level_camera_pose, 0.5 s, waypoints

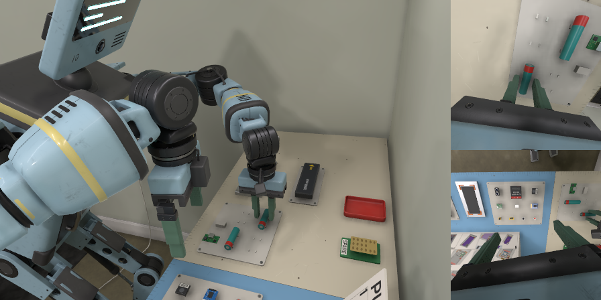R -95 344 417, 0 100 0, 15 0 99, 110. L 45 560 687, 0 100 -1, -93 0 36, 28. Camera 590, -5 47 88, 99 10 0
R476586354500600500515500599110 L511640422500600499407500536028

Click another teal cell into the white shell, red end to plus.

L511642422500600499407500536000
